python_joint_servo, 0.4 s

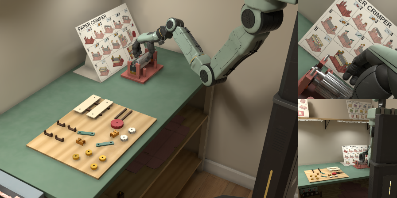R joints 23 27 85 26 -71 -33, 741 -170 98, 19 3 -98, 97 18 19, 39, tips 19 27 148, 27 85 150, 5 85 150, -16 85 145. Torso joints 637. Base. Camera -439 1326 1099, 50 -67 -55, -79 -62 3
arm.servo_j([0.410, 0.469, 1.491, 0.450, -1.246, -0.575])
arm.gripper.move(0.039)
arm.move_thumb(0.019, 0.027, 0.148)
arm.move_index(0.027, 0.085, 0.150)
arm.move_middle(0.005, 0.085, 0.150)
arm.move_ring(-0.016, 0.085, 0.145)
torso.move(0.637)
base.move(0.000, 0.000, 0.000)

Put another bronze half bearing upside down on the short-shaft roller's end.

arm.servo_j([0.408, 0.501, 1.566, 0.429, -1.340, -0.531])
arm.move_thumb(0.020, 0.027, 0.148)
